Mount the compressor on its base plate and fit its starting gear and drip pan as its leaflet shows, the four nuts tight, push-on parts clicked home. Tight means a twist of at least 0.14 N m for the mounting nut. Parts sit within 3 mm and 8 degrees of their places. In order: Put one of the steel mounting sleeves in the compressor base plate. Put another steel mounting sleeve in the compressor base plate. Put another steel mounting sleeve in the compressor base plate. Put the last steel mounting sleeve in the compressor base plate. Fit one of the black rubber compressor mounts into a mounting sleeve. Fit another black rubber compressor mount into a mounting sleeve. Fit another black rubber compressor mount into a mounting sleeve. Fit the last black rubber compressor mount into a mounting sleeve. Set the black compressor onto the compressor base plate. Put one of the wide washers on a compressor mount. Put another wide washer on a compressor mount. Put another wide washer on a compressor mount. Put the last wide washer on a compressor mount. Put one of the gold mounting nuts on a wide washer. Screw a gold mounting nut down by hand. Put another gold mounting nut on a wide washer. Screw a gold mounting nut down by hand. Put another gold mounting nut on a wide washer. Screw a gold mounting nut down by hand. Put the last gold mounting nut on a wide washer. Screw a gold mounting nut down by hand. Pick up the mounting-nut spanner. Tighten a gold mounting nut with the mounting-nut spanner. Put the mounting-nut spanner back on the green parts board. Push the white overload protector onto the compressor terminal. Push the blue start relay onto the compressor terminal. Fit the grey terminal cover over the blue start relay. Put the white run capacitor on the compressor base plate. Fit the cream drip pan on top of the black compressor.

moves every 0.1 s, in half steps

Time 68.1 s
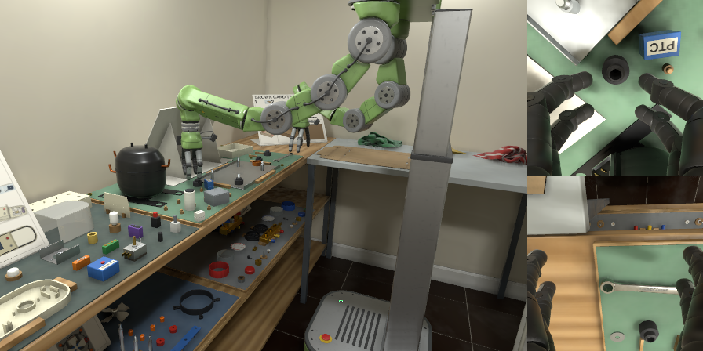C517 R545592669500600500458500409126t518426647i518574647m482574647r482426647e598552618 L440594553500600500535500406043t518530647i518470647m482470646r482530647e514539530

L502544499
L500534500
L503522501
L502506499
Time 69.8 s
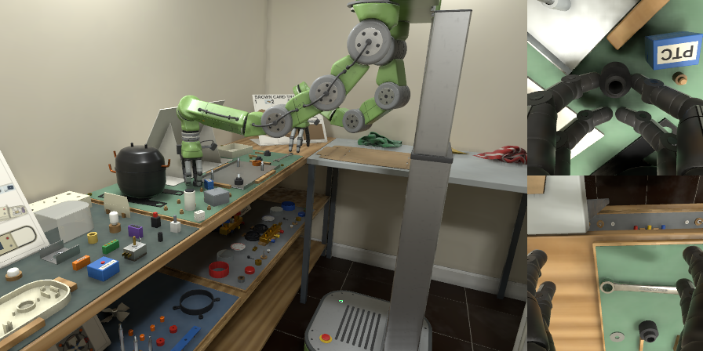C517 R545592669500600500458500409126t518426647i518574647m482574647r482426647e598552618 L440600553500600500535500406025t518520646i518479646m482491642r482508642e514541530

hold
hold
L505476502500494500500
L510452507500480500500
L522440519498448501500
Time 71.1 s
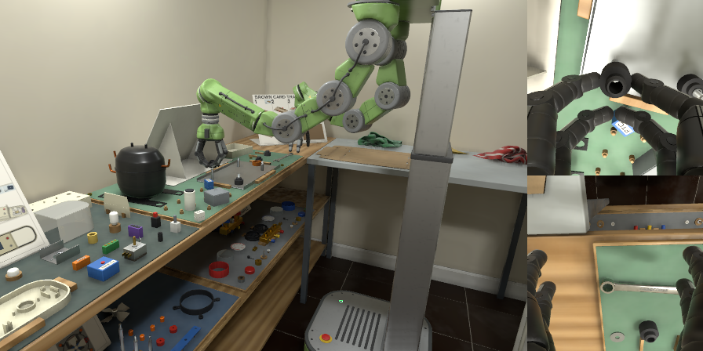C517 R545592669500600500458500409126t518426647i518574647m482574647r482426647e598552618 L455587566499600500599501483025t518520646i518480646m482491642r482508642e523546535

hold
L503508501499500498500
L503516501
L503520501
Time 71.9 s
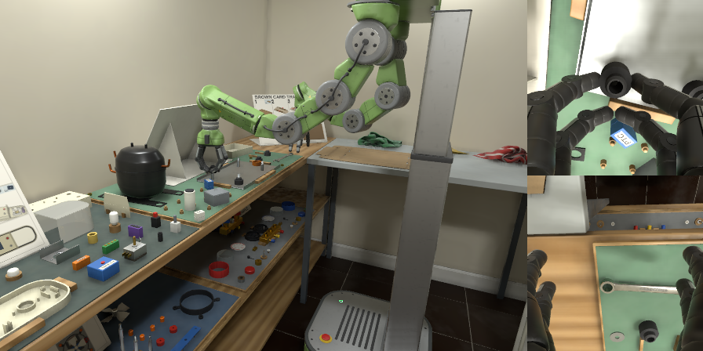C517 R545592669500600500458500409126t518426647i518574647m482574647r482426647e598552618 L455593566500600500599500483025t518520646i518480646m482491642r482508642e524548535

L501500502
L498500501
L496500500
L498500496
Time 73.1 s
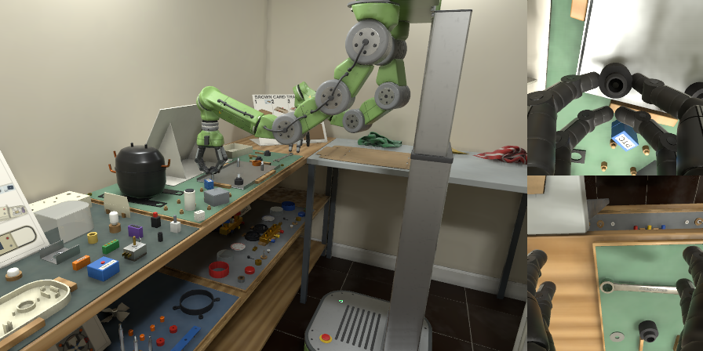C517 R545592669500600500458500409126t518426647i518574647m482574647r482426647e598552618 L455594566500600500599500483026t518521647i518479646m482491642r482508642e523548535

L503500497
hold
hold
hold
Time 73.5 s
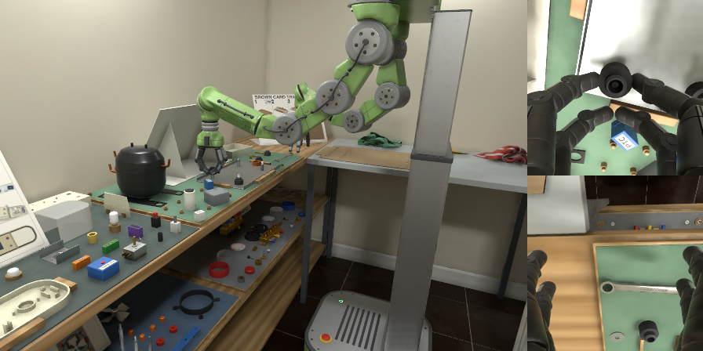C517 R545592669500600500458500409126t518426647i518574647m482574647r482426647e598552618 L455594566500600500599500483026t518521647i518479646m482491642r482508642e524548535

L502510499
L502520499
L502524499
L502520499
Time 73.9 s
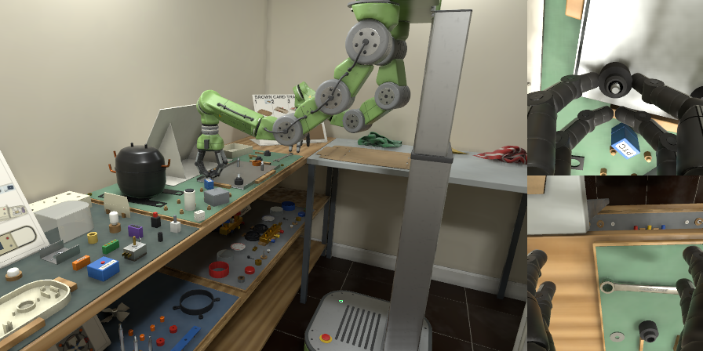C517 R545592669500600500458500409126t518426647i518574647m482574647r482426647e598552618 L455597566500600500599500483026t518521647i518479646m482491642r482508642e524549535

L502512499
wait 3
Lt500495498i500507498
Lt500501500i500501500
Li500499500m500499500r500501500
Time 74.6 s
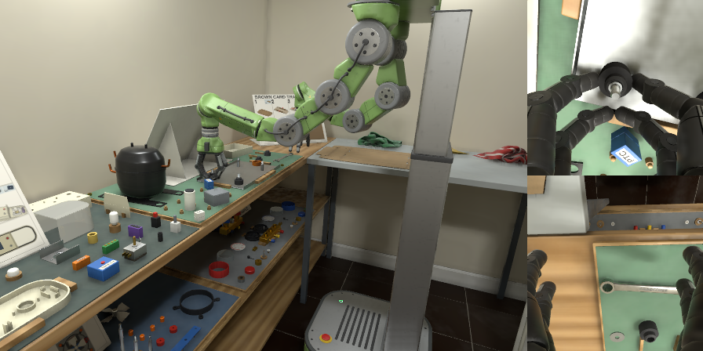C517 R545592669500600500458500409126t518426647i518574647m482574647r482426647e598552618 L455599566500600500599500483028t518522647i518478647m482491642r482508642e524549535

Lt500501500i500498500m500498500r500502500
Lt500502500i500498500m500497500r500503500
Lt500503500i500497500m500496501r500504501
Lt500506500i500494500m500488502r500513502
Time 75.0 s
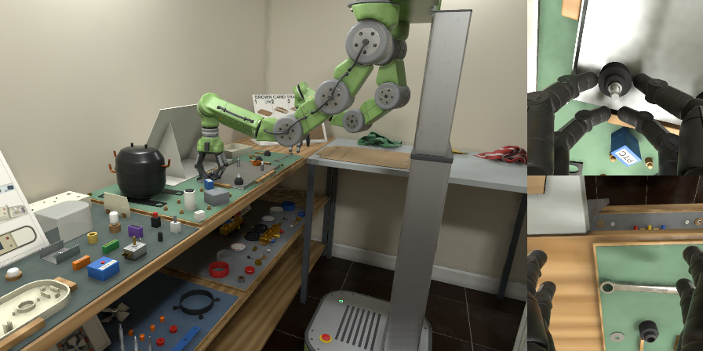C517 R545592669500600500458500409126t518426647i518574647m482574647r482426647e598552618 L455599566500600500599500483034t518525647i518475647m482488643r482511643e524549535

Lt500504500i500496500m500486503r500515503
Lt500502500i500498500m500488503r500513503
Lm500492502r500508502
Lr500504501
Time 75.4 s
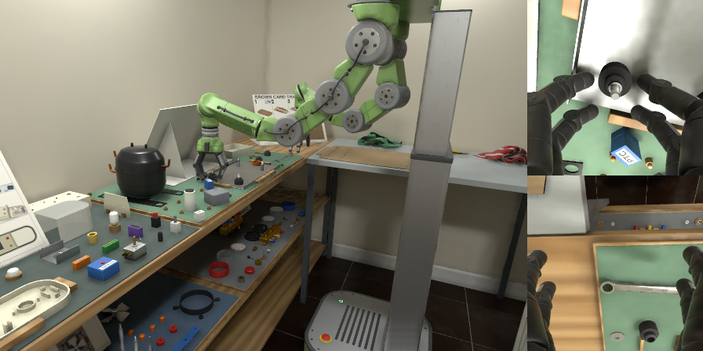C517 R545592669500600500458500409126t518426647i518574647m482574647r482426647e598552618 L455599566500600500599500483040t518528647i518472647m482474646r482526646e524549535

Lm500497501r500503501
hold
hold
R496498500t500505500i500495500m500495500r500505500 L502478499
R489498500501500502500t500511500i500489500m500489500r500511500 L502458499
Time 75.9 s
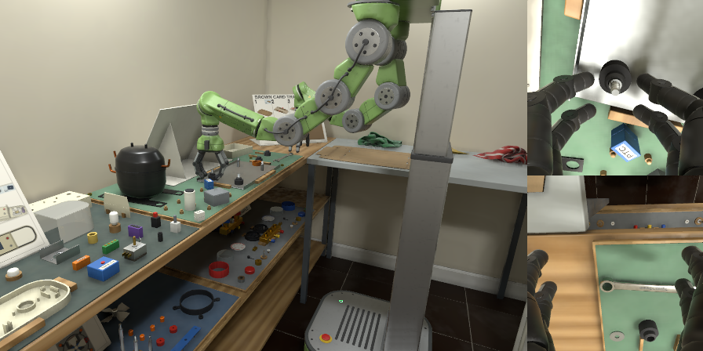C517 R544592670500600500458500409126t518429647i518571647m482571647r482429647e598552618 L455596566500600500599500483040t518528647i518472647m482472647r482528647e524549535

R483498501502500504500t500511500i500489500m500489500r500511500 L502450499
R480498500502500504500t500510499i500489499m500489499r500511499 L502458499
R474496501502500504500t500507500i500489500m500489500r500511500 L502474499
R471498500502500504500t500505500i500489500m500489500r500511500
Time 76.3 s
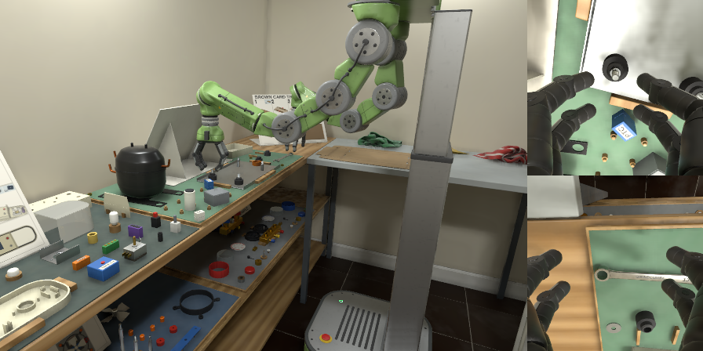C517 R539592670498600501458500409098t518442647i518556647m482556647r482444647e595553620 L455589566500600500599500483040t518528647i518472647m482472647r482528647e523547535

R466496502502500505500t500505500i500488500m500488500r500512500 L501498497
R466496502502500505500t500506500i500489500m500489500r500511500
R464496503503500507500t500508500i500489500m500489500r500511500
R463496501503500507500t500508500i500488500m500488500r500512500
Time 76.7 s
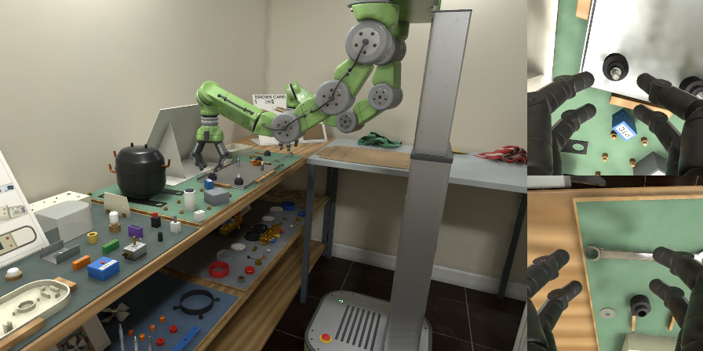C517 R531592671494600503458500409077t518450647i518543647m482543647r482457647e591553622 L455589566500600500599500483040t518528647i518472647m482472647r482528647e523547535

R464496503502500505500t500509500i500488500m500488500r500512500
R466496502502500505500t500509500i500489500m500489500r500511500
R463496501502500505500t500509500i500495500m500495500r500505500
R463496501503500507500t500510500i500496500m500496500r500504500
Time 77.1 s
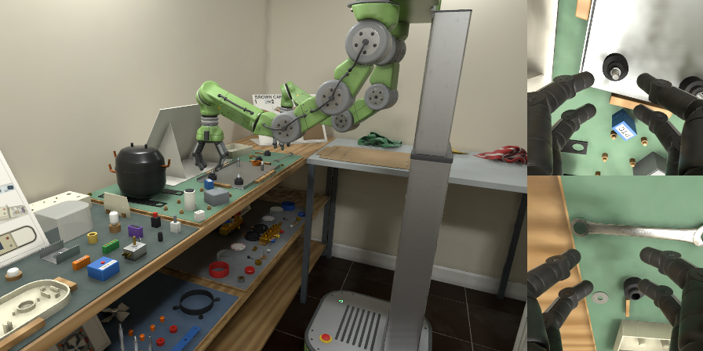C517 R523591672491599504458500409055t518461647i518532647m482532647r482468647e587553624 L455589566500600500599500483040t518528647i518472647m482472647r482528647e523547535

R464496503503500507500t500501500
R466496502502500505500t500508498i500484496m500484496r500516496
R466496502502500505500t500503500i500499500m500499500r500501500
R464496503503500507500t500505500
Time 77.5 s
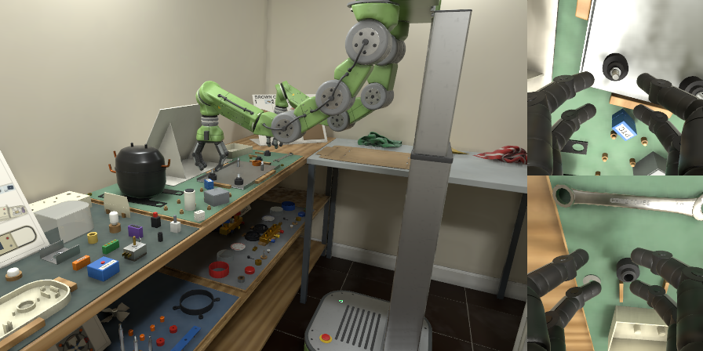C517 R515591672487599506458500409041t518468646i518525646m482525646r482475646e583552625 L455589566500600500599500483040t518528647i518472647m482472647r482528647e523547535

R464496503503500507500t500503501
R468496501502500505500
R470496501502500505500t500501500
R474496501
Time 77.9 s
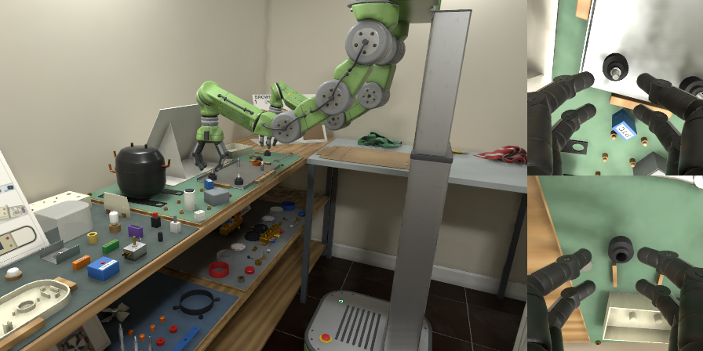C517 R507590673483598508458500409044t518470647i518529647m482529647r482471647e579551627 L455589566500600500599500483040t518528647i518472647m482472647r482528647e523547535

R480496500502500504500
R485496500502500504500
R487498501
R491498500
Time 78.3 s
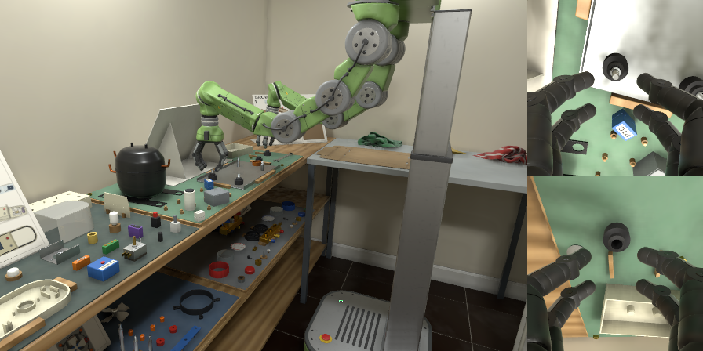C517 R504590674482598508458500409044t518470647i518530647m482530647r482470647e577550627 L455589566500600500599500483040t518528647i518472647m482472647r482528647e523547535

R495498498501500502500
hold
R502498499
hold
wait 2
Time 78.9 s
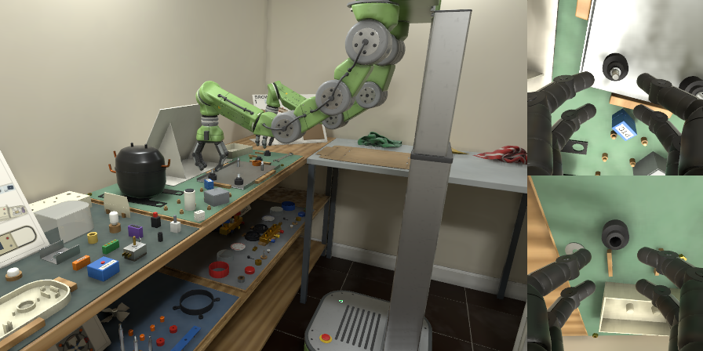C517 R503590674481598509458500409044t518470647i518530647m482530647r482470647e577550627 L455589566500600500599500483040t518528647i518472647m482472647r482528647e523547535

R502518499
R503538497
R503544497
R503538497
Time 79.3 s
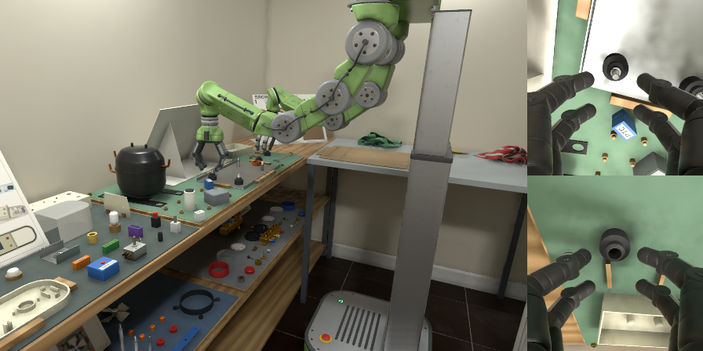C517 R503596673481598509458500409044t518470647i518530647m482530647r482470647e578552627 L455589566500600500599500483040t518528647i518472647m482472647r482528647e523547535

R502522499
hold
R502498499
hold
hold
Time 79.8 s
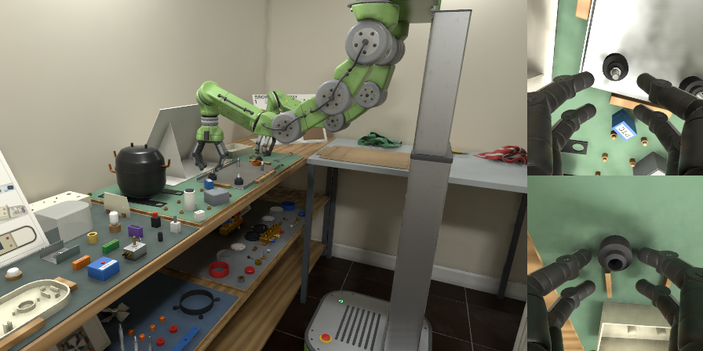C517 R503599673481598509458500409044t518470647i518530647m482530647r482470647e578553626 L455589566500600500599500483040t518528647i518472647m482472647r482528647e523547535

hold
Rt500505500i500494500m500494500r500506500
Rt500511500i500488500m500488500r500512500
Rt500512500i500488500m500488500r500512500
Rt500503500i500496499m500496499r500504499
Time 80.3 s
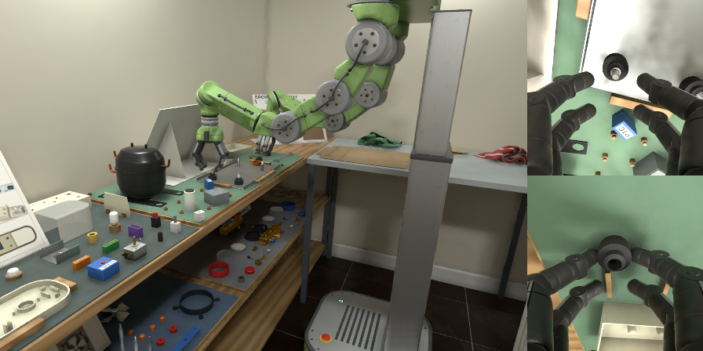C517 R503599673481598509458500409028t518478647i518522648m482519647r482481647e578553626 L455589566500600500599500483040t518528647i518472647m482472647r482528647e523547535

Rt500505498i500491497m500493497r500507497
Rt500508496i500486494m500489495r500511495
Rt500509496i500487495
Rt500510497i500486496m500492498r500508498
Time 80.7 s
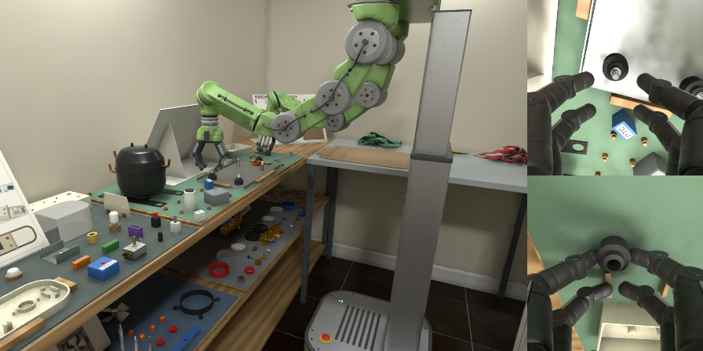C517 R503600673481598509458500409025t518479646i518520646m482509642r482491642e578553626 L455589566500600500599500483040t518528647i518472647m482472647r482528647e523547535

hold
hold
hold
hold
R501482497
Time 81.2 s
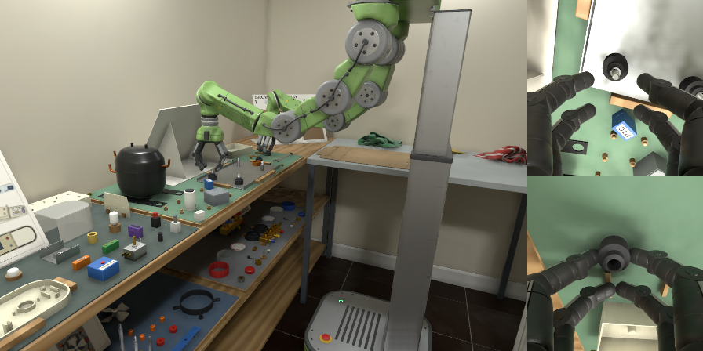C517 R503599673481598509458500409024t518479646i518520646m482507643r482493643e578553626 L455589566500600500599500483040t518528647i518472647m482472647r482528647e523547535

R501464488
R499456463
R497458435
R495462415
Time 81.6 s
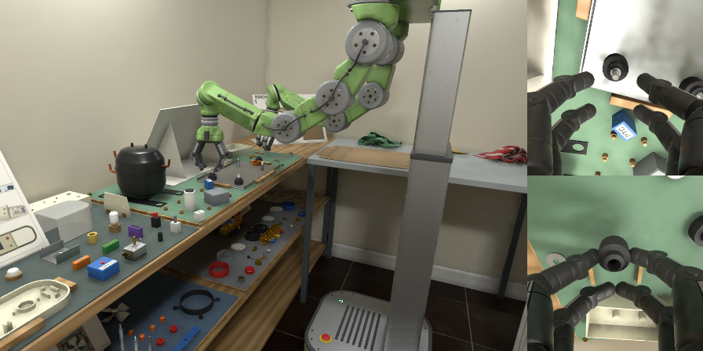C517 R502591664481598509458500409024t518479646i518520646m482507643r482493643e579553623 L455589566500600500599500483040t518528647i518472647m482472647r482528647e523547535

R493470402
R493476396
R493482396
R493488396499498498500
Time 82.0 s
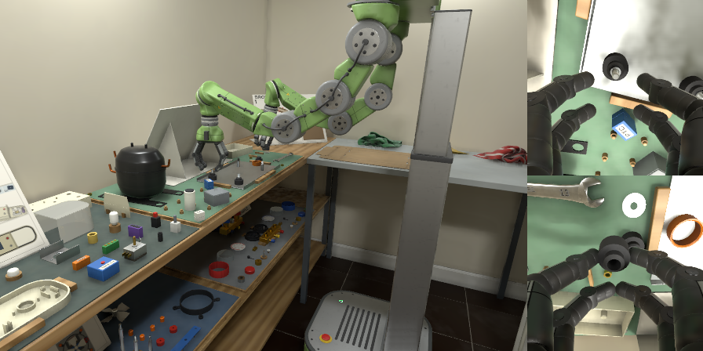C517 R501586643481598509458500409024t518479646i518520646m482507643r482493643e580554615 L455589566500600500599500483040t518528647i518472647m482472647r482528647e523547535

R493492396
R494494395
R495498397
R493502398
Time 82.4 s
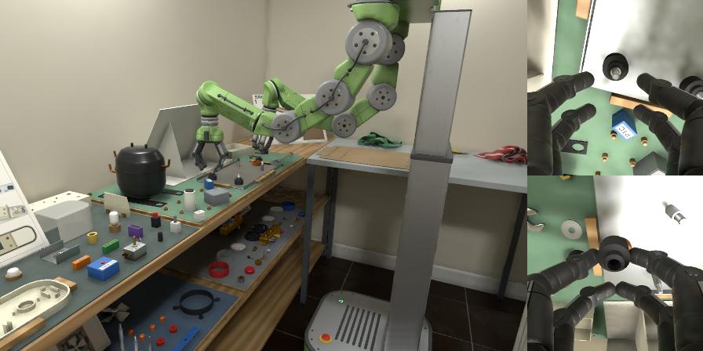C517 R499585621481598509459501409024t518479646i518520646m482507643r482493643e581555607 L455589566500600500599500483040t518528647i518472647m482472647r482528647e523547535

R494504404
R496504423
R498502446 L503498501
R501500473
